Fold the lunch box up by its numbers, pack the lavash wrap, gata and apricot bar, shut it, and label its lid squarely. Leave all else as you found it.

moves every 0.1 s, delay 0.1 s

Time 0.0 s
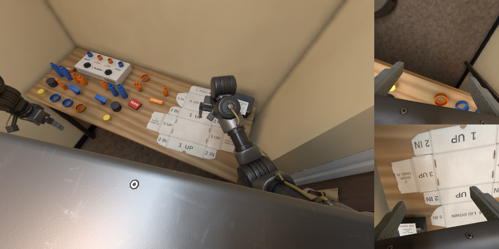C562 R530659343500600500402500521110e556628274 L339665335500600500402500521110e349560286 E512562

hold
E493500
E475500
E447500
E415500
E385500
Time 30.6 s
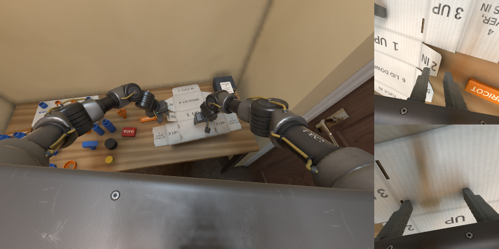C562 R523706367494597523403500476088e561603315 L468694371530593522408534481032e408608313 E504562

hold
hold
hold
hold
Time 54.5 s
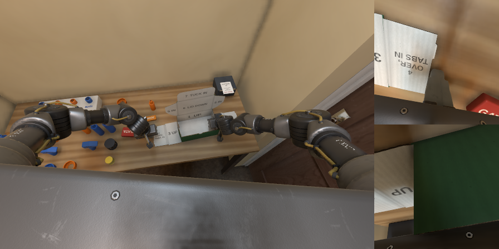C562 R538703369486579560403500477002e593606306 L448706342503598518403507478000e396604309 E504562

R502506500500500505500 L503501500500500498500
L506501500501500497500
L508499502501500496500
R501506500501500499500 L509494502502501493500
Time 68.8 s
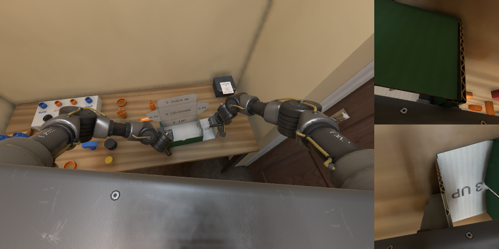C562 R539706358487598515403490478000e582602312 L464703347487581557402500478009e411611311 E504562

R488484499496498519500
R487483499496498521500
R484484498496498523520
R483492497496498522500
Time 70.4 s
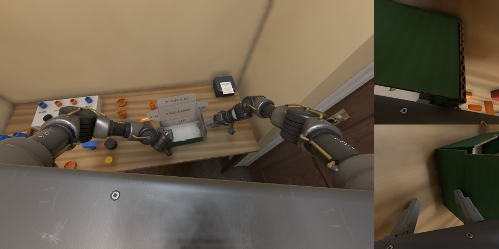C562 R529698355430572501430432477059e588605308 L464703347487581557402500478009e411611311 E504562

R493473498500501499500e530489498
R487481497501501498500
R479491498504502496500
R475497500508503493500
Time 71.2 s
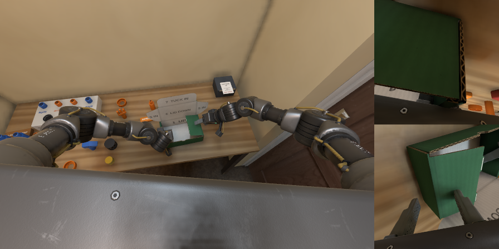C562 R515690355449583523415455472055e595606305 L464703347487581557402500478009e411611311 E504562

R490513505516507478500e476508503
R493514506516507478497e472508503
R497517506516507481500e472510501
R500518507515506484492
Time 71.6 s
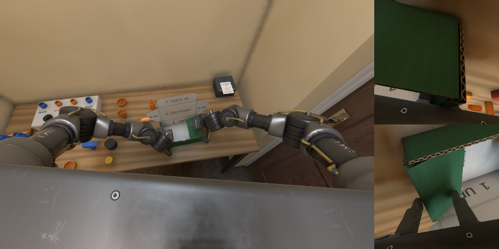C562 R512694356473586543405483474049e589608305 L464703347487581557402500478009e412611311 E504562

R503518507514505489500
R504516507512503495490
R506513506508501498478
R505508504503500500482
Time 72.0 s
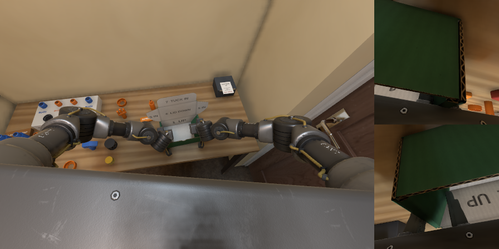C562 R514699358487579560402500478025e581612304 L464703347487581557403500478009e411611311 E504562

R504507503
R505508503500500499490
R505508503500500498490
R504508503500500497490
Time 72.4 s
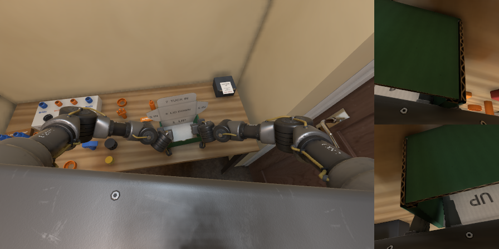C562 R515699359484578560403497478020e583612305 L464703348487581557403500478009e412611311 E504562

hold
hold
R504515503500500497507
R504521503
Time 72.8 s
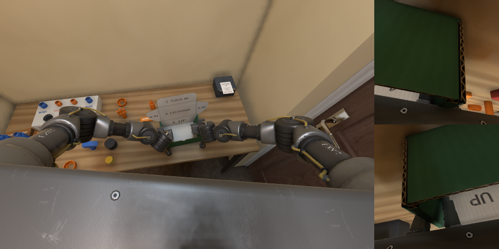C562 R515699359484578561403497478019e583612305 L464703348487581557403500478009e412611312 E504562

R505525503
R504528503
R505522503497500497507
hold
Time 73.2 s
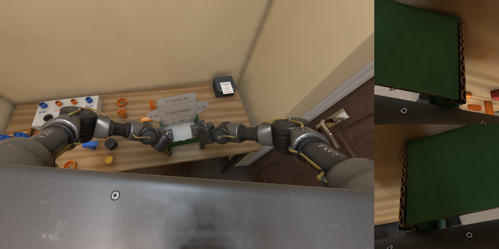C562 R515702359485578560403498478021e581613304 L464703348487581558403500478009e412611312 E504562

hold
hold
R505518503500500498509
R505519503
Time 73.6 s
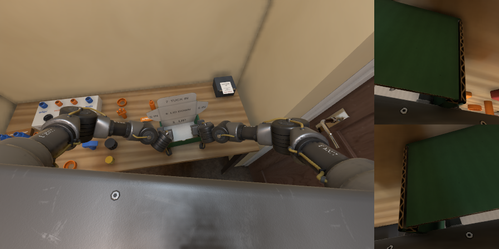C562 R515703359485579559403499477021e581613304 L464703348487581558403500478009e412611312 E504562

R505519504
hold
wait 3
R505517504
R505513505
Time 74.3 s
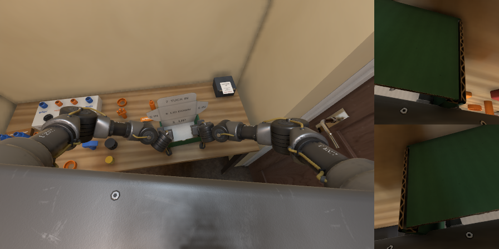C562 R515703359485580558403499477021e580613304 L464703348487581558403500478009e412611312 E504562

R505509505e497501500
R505508505503501499500e497500501
hold
hold
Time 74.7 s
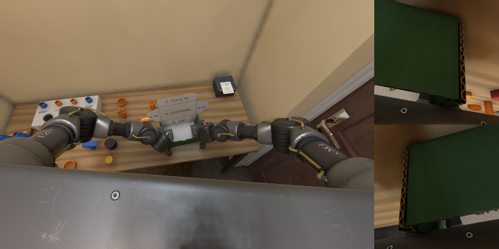C562 R515703358485580558403499477021e581612304 L464703348487581558402500478009e412611311 E504562

R503502504503501499515
R501497504501501499525
R501498502495500498500
R502502499488500496500
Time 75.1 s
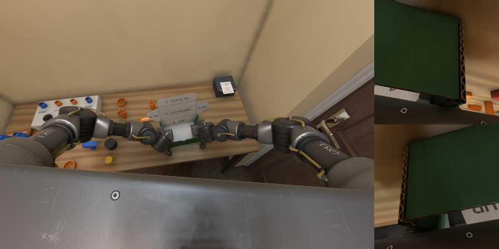C562 R515702358486581558403499478035e581612304 L464703347487581557402500478009e411611311 E504562

R502508495483500495500
R502510494482500496484
R503508496487500497500
R504504499494500499466
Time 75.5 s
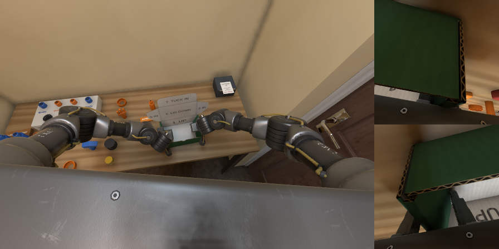C562 R516704356491592538403500477035e575612305 L465703347488581558402500479009e412611311 E504562

R503500500
R505499502500501499500
hold
hold
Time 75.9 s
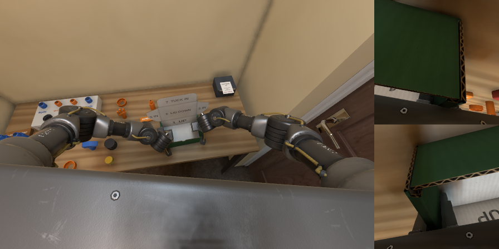C562 R516704356491593537402500478013e575612305 L464703347488581558402500479009e411611311 E504562

hold
R500501501500500500493
R500501501500500500493
R500501501500500500493
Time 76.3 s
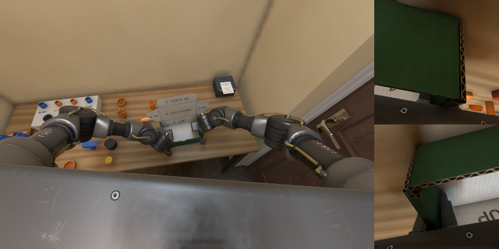C562 R516704356492593537402500478012e575612305 L464703347488581557402500479009e411611311 E504562

hold
hold
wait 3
R498499503507499502500
R497498506515499504500e515501496
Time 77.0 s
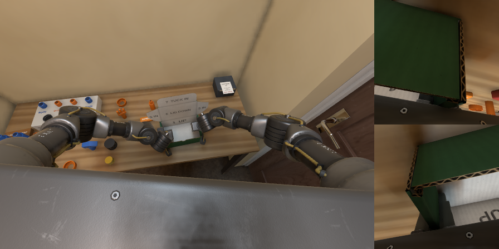C562 R516704356492592537402500478009e576612305 L464703347487581558402500478009e411611311 E504562

R497497508520500505500 L499508501
R497498508520499505507
R497502506514499504500
R498506504
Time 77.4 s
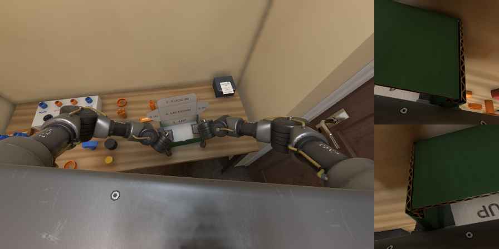C562 R516703359488582556402500478009e580613304 L464703347487580559402500478009e412611312 E504562

R498511502
R499514501
hold
hold
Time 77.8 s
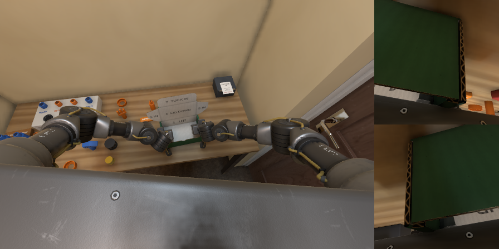C562 R516703360487580558402500478009e580613304 L464703348487581557402500478009e412611312 E504562

hold
R499516501503500501509
R499517501
hold
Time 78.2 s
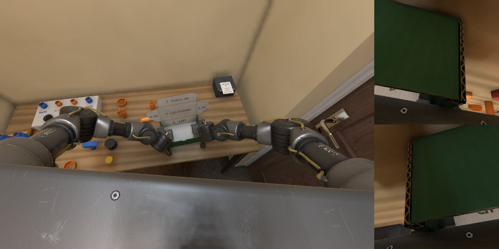C562 R516703360487580558402500478009e580613304 L464703348487581558402500478009e412611312 E504562

R499517501503499501500
hold
hold
hold
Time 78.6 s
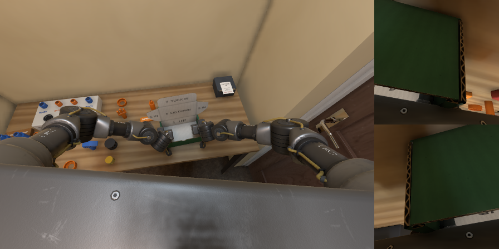C562 R516703360487581558402500478010e580614304 L464703348487581558402500478009e412611312 E504562

R499516501
R499512501
R499508501
R499507501
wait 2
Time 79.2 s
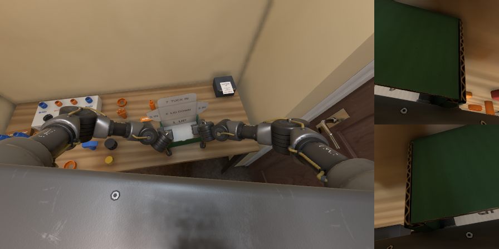C562 R516703359487580558402500478010e580613303 L464703347487581557402500478009e411611311 E504562

R499499500503500501524 L500499501504500501525
R499489498501499500500e509494504 L501489501502501501500
R500473496495495499500e517486509 L503472498496505499500e481495498
R501458493488489497500e520478514 L504458493488511497500e470496490
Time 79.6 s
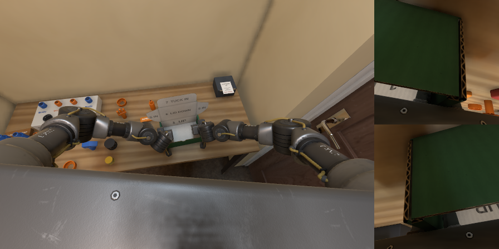C562 R516701358487581558402500478024e582613302 L465702346487581558402500479021e411611310 E504562

R502450488484480496500e520471518 L503450488483520497500e469493490
R505451483483475495540e516467521 L499452483482527498526e474486499
R516465475488484495540e519477511 L484467473485523499500
R525478466495498496540e524492497 L468485462488515501500
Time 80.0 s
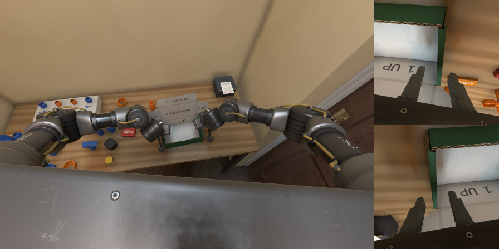C562 R517684354480590539410499457048e590603310 L466684342502591542400501502048e400608308 E504562

R531488459499508496540e526503487 L458496453490509502500
R531487458501511497533e523504486 L456497451491508502500
R531488458501511497500e519504488 L456497450491508501500
R529490462501511497500e514503491 L456498452490508501500
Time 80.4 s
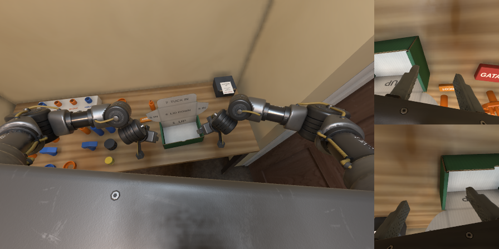C562 R527677339486592536408502460105e599601306 L452680326507596528402502519060e385603302 E504562

R519494477501507498500 L458498454490508501500
R509498491 L457498454491508502500
L457498452491508502500
L457498452491508501500
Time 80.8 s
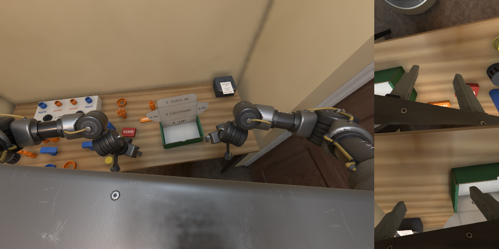C562 R535674329492592538405504469109e603602303 L433679304508599513405503530060e365594287 E504562

L458498453491508501500
L461498457491507501500
L475498472494505501500
R500500500 L489499488
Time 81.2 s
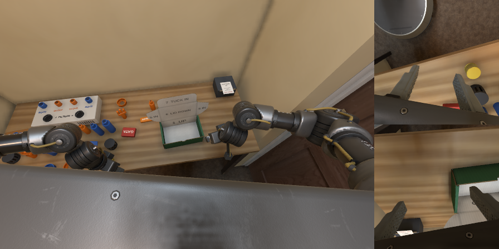C562 R535674329492592538405505469109e603602304 L417678287507600501408506539060e354585275 E504562

hold
hold
hold
hold
